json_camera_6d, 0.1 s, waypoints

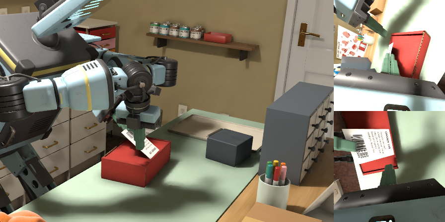R -74 94 1331, 2 86 51, 94 15 -30, 0. L -116 52 1415, 57 73 -37, -59 68 43, 0. Base. Camera 622, 6 -95 -31
{"right": {"position": [-0.074, 0.094, 1.331], "rotation": [0.334, -0.486, 0.807, 0.942, 0.152, -0.298], "gripper": 0.000}, "left": {"position": [-0.116, 0.052, 1.415], "rotation": [-0.566, 0.023, -0.824, -0.593, 0.683, 0.427], "gripper": 0.000}, "base": [0.000, 0.000, 0.000]}

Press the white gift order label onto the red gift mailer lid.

{"right": {"position": [-0.067, 0.090, 1.351], "rotation": [0.335, -0.487, 0.806, 0.942, 0.152, -0.300], "gripper": 0.000}, "left": {"position": [-0.131, 0.086, 1.429], "rotation": [-0.570, 0.023, -0.822, -0.594, 0.680, 0.431], "gripper": 0.000}, "base": [0.000, 0.000, 0.000]}
